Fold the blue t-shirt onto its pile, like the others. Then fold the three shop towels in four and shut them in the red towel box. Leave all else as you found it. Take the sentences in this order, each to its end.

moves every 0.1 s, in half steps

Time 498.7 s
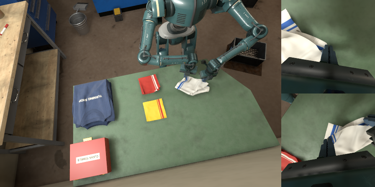C568 R565751382500600500596500473001e490693387 L603765378500600500599500516002e663685415

hold
hold
R498490496500498500500 L504488502500508500500
R496478492500494500500 L508468502500516500500
R494464488500490500500 L514444498500526500500
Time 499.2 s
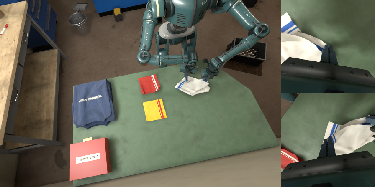C568 R565748382500600500597500475001e490692386 L604762378500600500599500510002e665683415

R492454484500488500500 L516428496500534500500
R490450482500488500500 L514424494500538500500
R488448480500488500500 L512426492502538500500e512456502
R486448478500488500500 L510428490502538498500e508456500
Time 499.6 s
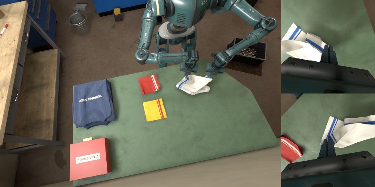C568 R562736377500600500599500485001e488686385 L607743376500600500598500480002e669674416

R483448476500490500500 L510432488500538498500e508460502
R481448474500490500500 L510436486500538500500
R481446474500488500500 L508436482500538500500
R481446472500488500500 L508436480500538500500
